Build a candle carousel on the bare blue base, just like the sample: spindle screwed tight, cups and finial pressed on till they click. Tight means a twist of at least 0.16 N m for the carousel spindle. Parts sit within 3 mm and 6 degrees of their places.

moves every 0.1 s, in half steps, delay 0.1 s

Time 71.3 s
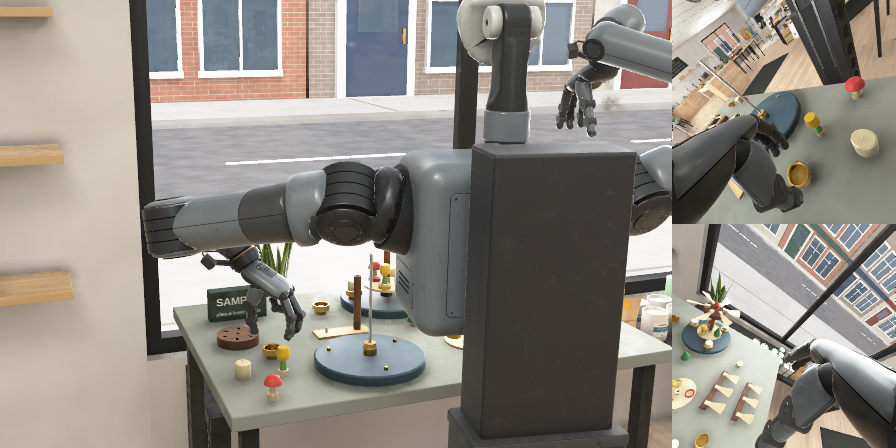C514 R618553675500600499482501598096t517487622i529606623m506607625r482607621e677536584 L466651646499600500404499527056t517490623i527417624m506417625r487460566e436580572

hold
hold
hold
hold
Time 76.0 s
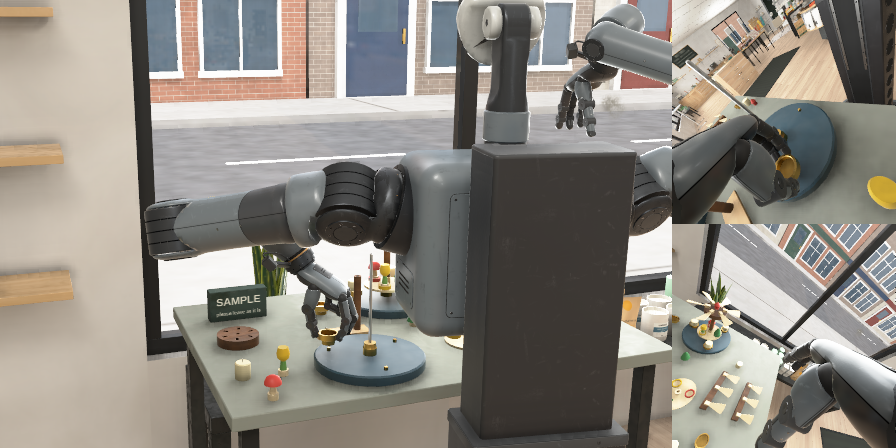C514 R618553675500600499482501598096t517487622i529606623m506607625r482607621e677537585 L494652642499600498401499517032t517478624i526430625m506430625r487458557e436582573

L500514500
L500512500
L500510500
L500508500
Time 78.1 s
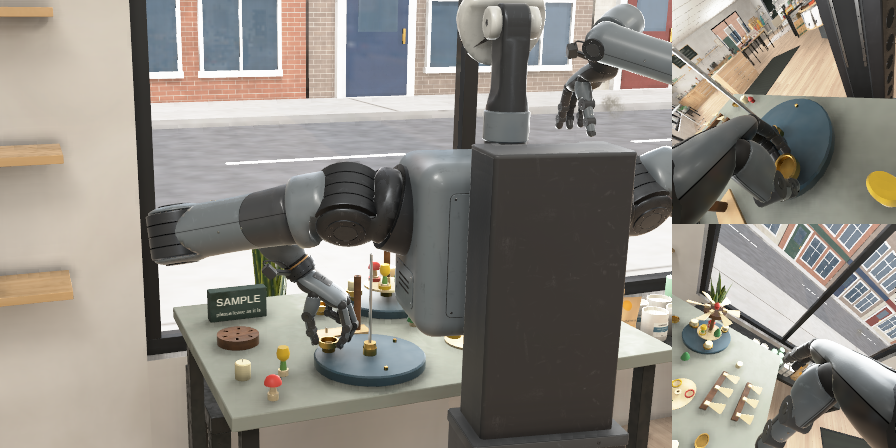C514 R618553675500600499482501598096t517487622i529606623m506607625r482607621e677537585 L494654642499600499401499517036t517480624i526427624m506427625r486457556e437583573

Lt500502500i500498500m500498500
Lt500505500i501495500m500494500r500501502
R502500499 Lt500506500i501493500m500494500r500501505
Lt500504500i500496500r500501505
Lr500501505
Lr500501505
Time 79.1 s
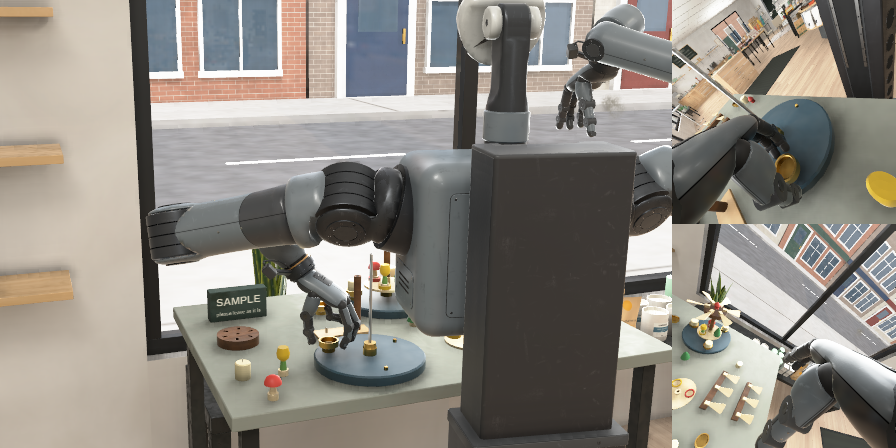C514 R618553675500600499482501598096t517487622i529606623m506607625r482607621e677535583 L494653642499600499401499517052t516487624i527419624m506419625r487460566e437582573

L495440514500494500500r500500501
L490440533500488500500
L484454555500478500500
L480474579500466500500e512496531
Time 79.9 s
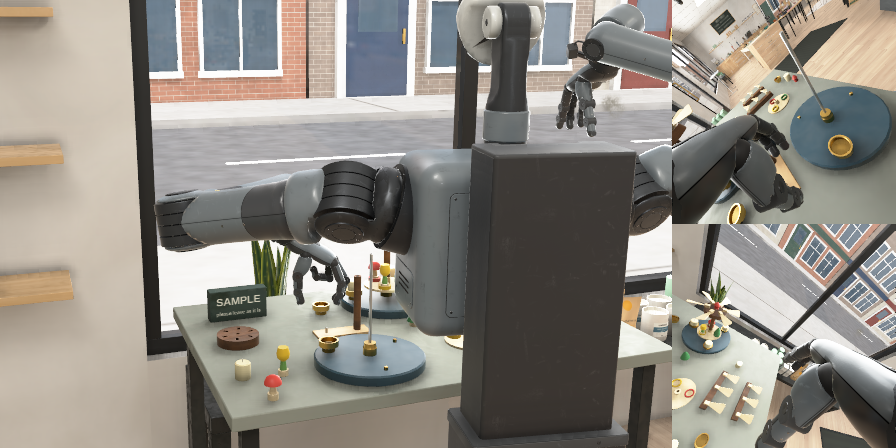C514 R618553675500600499482501598096t517487622i529606623m506607625r482607621e677536584 L488641670499600498404499473056t516490624i527417624m506417624r487460567e441581584

Re502506506 L499514617503434500500
L503514616504436502500
L507518618504442502500
L510522605503454500500
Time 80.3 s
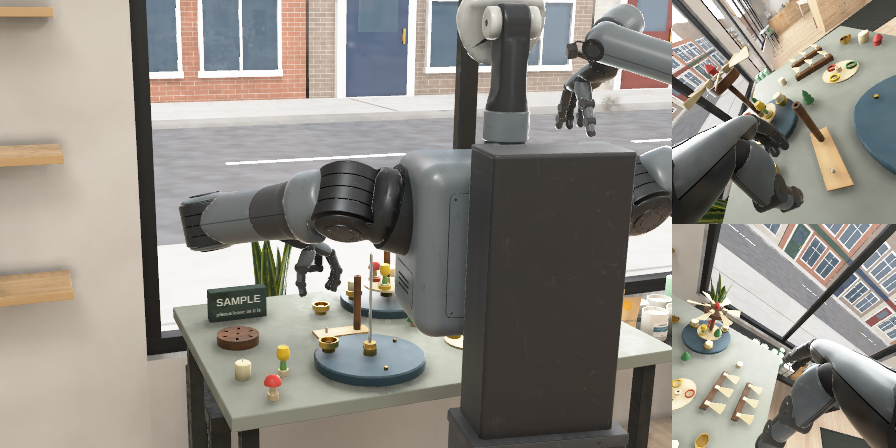C514 R618553675500600500482500598096t517487622i529606623m506607625r482607621e677536585 L487644695500600498427499432056t516490624i527417624m506417624r487460567e451584597

L511528583503466500500
L507530552502478503500
L502526526504488502500
L500518510503494500500
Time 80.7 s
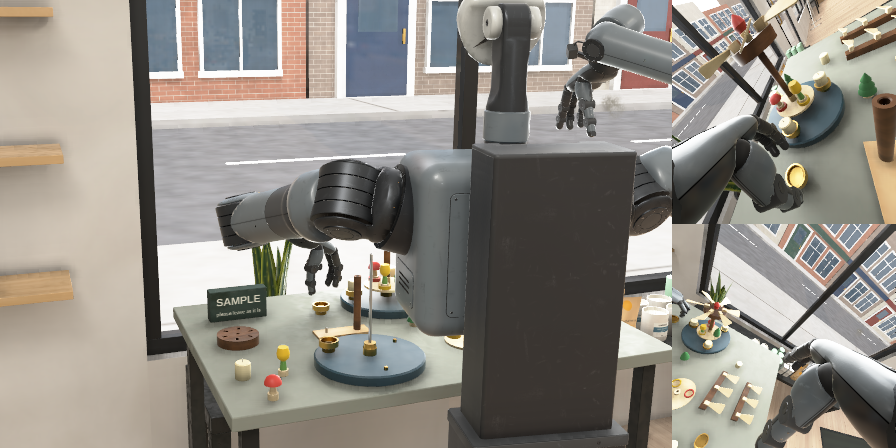C514 R619554675500600499482501598096t517487622i529606623m506607625r482607621e677536584 L489649710500600498444499418056t516490624i527417624m506417624r487460567e462586606

L498512501
hold
L500502500501500502500
R500500500
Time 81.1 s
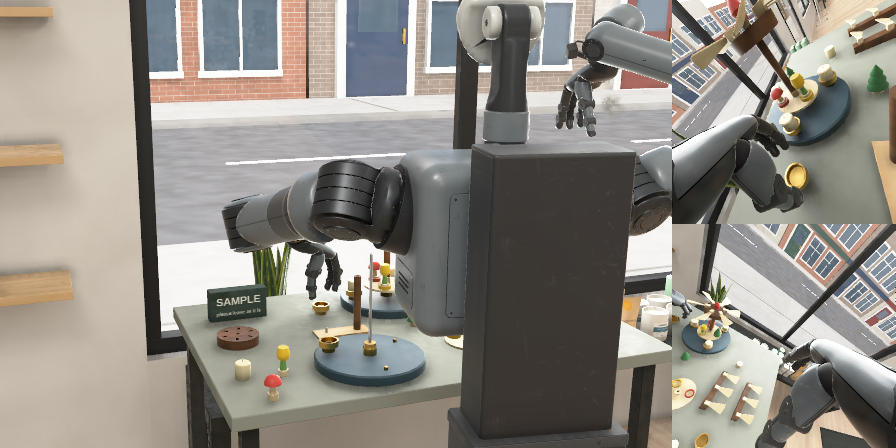C514 R618553675500600499482501598096t517487622i529606623m506607625r482607621e677536585 L489651711500600499445499417056t516490624i527417624m506417624r487460567e462587606

L500500500
hold
L503500500
hold
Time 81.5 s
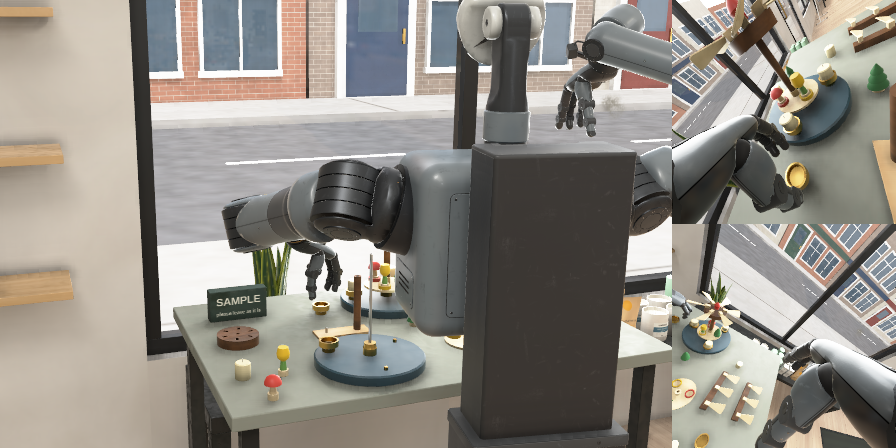C514 R618553675500600499482501598096t517487622i529606623m506607625r482607621e677537585 L489651711500600499445499416056t516490624i527417624m506417624r487460567e462587606

R502500499
hold
hold
hold
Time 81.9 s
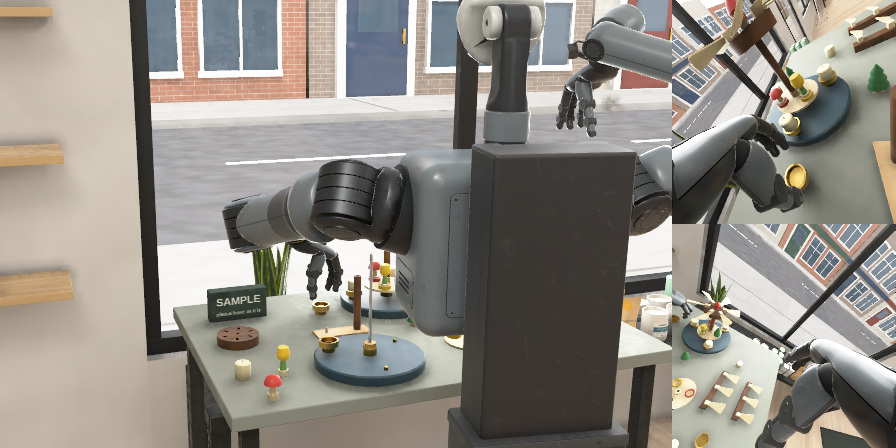C514 R618553675500600499482501598096t517487622i529606623m506607625r482607621e677535584 L489651711500600500445499417056t516490624i527417624m506417624r487460567e462587606

hold
R498498501 L496518501t500497500i500503500m500502500
L491534502t500494500i500505500m500505500
L493536500
L497528500t500495500i500505500m500505500
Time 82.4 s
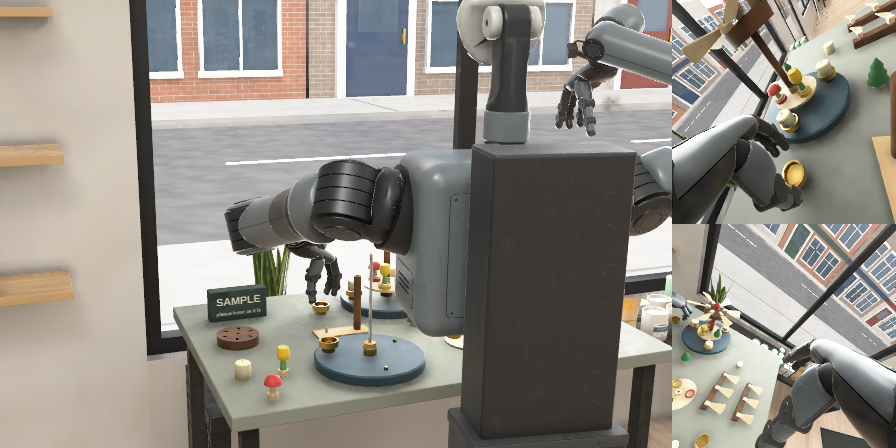C514 R618553675500600499482501598096t517487622i529606623m506607625r482607621e677538586 L488656712500600499445499416049t516486624i526421624m506420624r487460567e465589606

L499518498t500496500i500505500m500505500
R500500497 L499510498t500496500i500505500
Lt500496500i500504500m500504500
R500500500 L500502500t500496500i500504500m500504500
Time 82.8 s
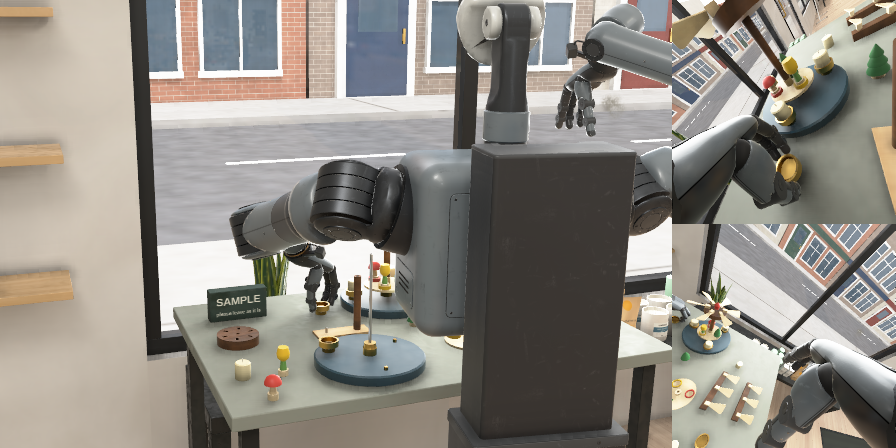C514 R618553675500600499482501598096t517487622i529606623m506607625r482607621e677537585 L488660711500600499445499417039t516481624i526427624m506426624r487460567e466590607

Lt500496500i500504500m500504500
Lt500501500i500499500m500504500
Lt501495499i500501500m500501500
Lt501486497i500506499m500504498r500500497
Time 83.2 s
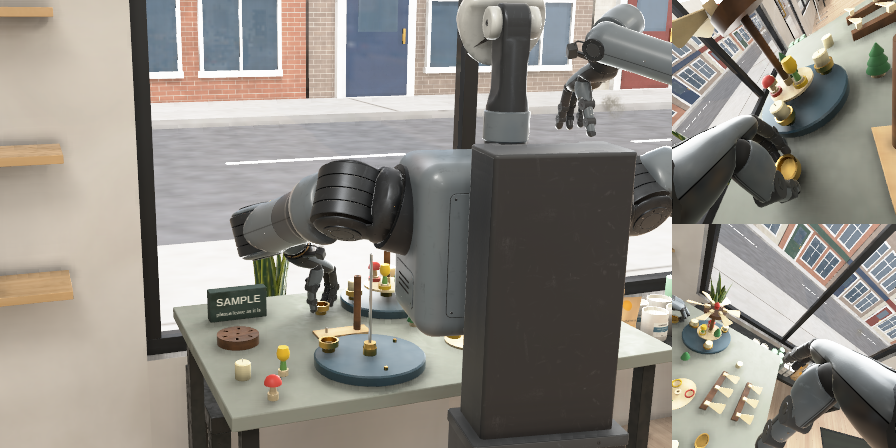C514 R618553675500600499482501598096t517487622i529606623m506607625r482607621e677537585 L488660711500600500445499417035t516481624i526428625m506429625r487460567e466590607

Lt502478495i499510498m500508497
Lt501484497i499508499m500507498r500500497
Lt501484497i499509498m500509498r500500497
Lr500500497
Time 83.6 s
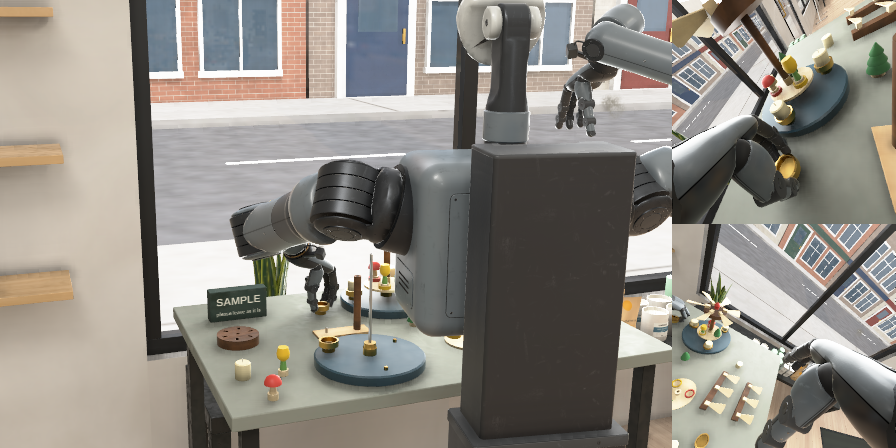C514 R618553675500600499482501598096t517487622i529606623m506607625r482607621e677537585 L488660711500600500445499417032t516477623i526429625m506429624r487460564e466590607

Lt502483496r500500497
Lt502482496m500509497r500500497
L500498500t502481495i499509498
L500486500r500499497
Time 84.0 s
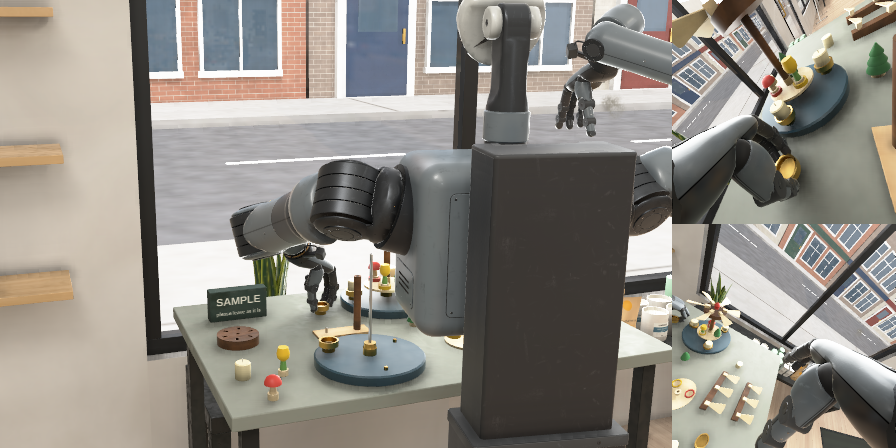C514 R618553675500600499482501598096t517487622i529606623m506607625r482607621e677537585 L488660711500600500445499417032t516478623i526430625m506429624r487460560e466590607

L500468497t503480495e482480496
L499446486500502500500i499510498m500510497
L498432468500508500500r500499499
L500424444500522500500t502478494i499511497m500511496
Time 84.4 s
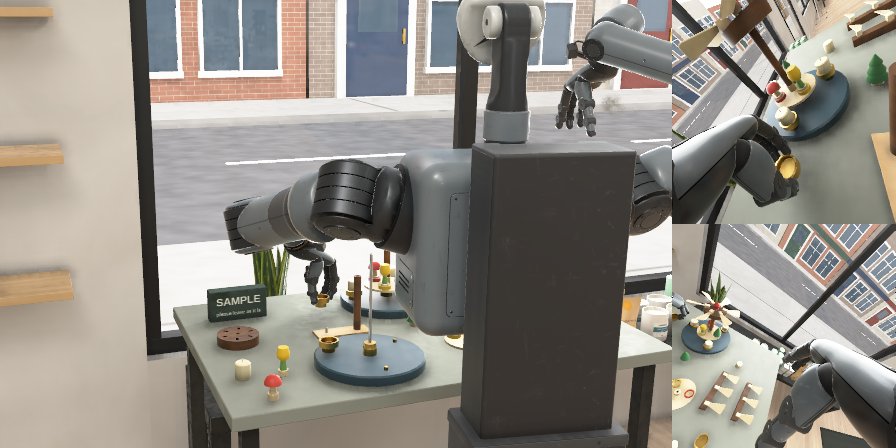C514 R618553675500600499482501598096t517487622i529606623m506607625r482607621e677536585 L488651709500600500444499417031t517477623i526430625m506429624r487459557e459585603

L503420425500534500500t502477494r500499499
L509426413499546498500
L517434407499554498500
L528450402497558500500e464474460
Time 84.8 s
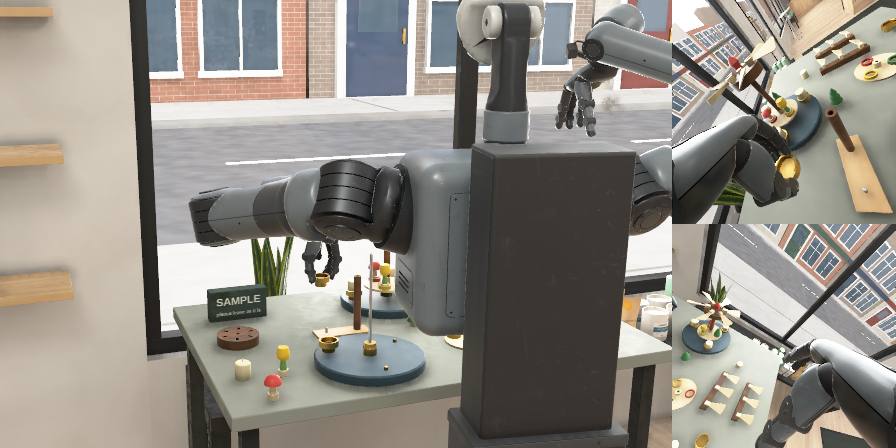C514 R618553675500600499482501598096t517487622i529606623m506607625r482607621e677536585 L490635693499600500424500436031t516477623i526430624m506429624r486458556e446580592

R502500499 L544464403497562500500e476480473
Re498494494 L559484409497564500500e489496486
L569504416499562498500e500510497
L581522428499562498500e513518513
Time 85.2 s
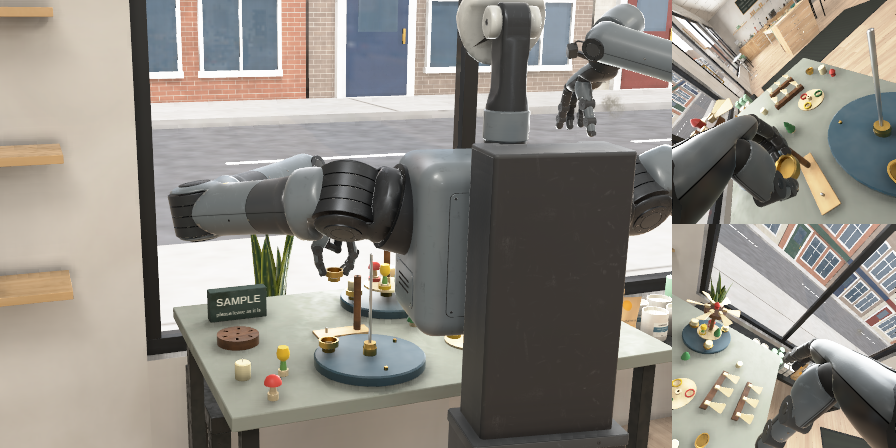C514 R618553674500600499482501598096t517487622i529606623m506607625r482607621e677535584 L500629673499600501403499476031t516477623i526430624m506429624r486457556e443578588

L590532436497560500500
L591540445497554500500
R501500502 L586544451500546500500
Re502506506 L568544460500534500500
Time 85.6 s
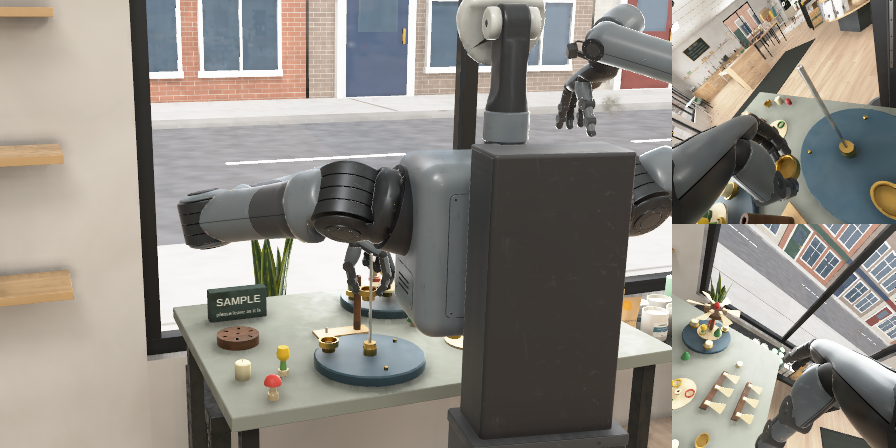C514 R618553675500600499482501598096t517487622i529606623m506607625r482607621e677536584 L519637660499600500402499517031t516477623i526430624m506429624r486457556e449584594

L545542470499524498500
R497500500 L523534485499514498500
L508524494500506500500
L502514499500502500500
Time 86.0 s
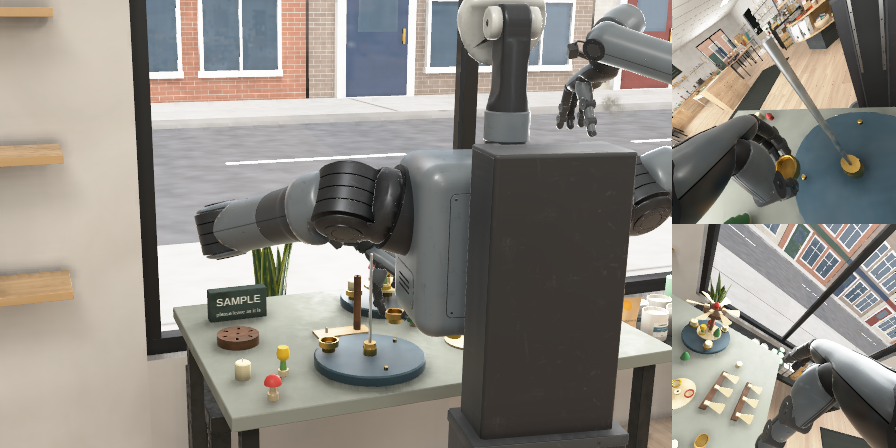C514 R618553675500600499482501598096t517487622i529606623m506607625r482607621e677538586 L527645655500600500406500533031t516477623i526430624m506429624r486457556e453588597

L502508499500502500500
hold
hold
hold
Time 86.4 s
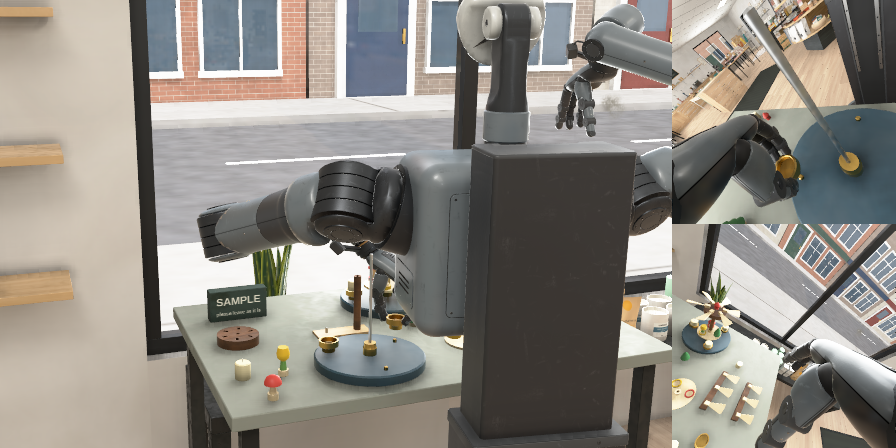C514 R618553675500600499482501598096t517487622i529606623m506607625r482607621e677538586 L527647654499600500406499534031t516477623i526430624m506429624r486457556e453588597

Lt504477494
hold
R502500499
hold
hold
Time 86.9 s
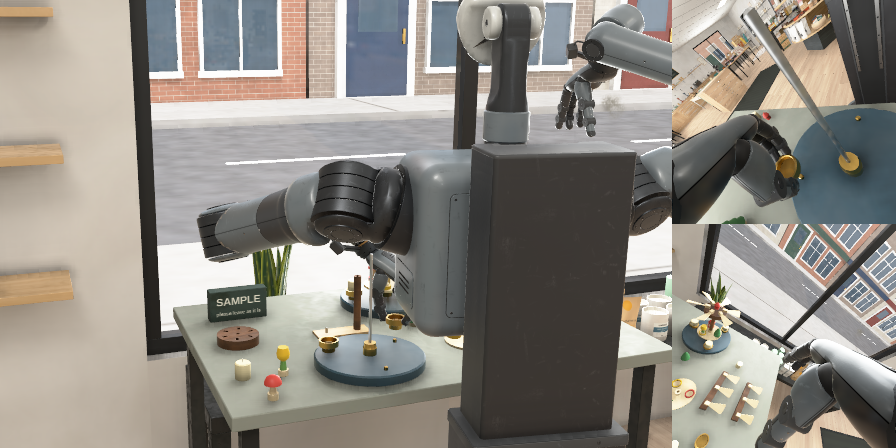C514 R619553675500600499482501598096t517487622i529606623m506607625r482607621e677536584 L527647655499600500406499534031t517477623i526430624m506430624r486457556e453588597

hold
hold
L500514500
L498528501
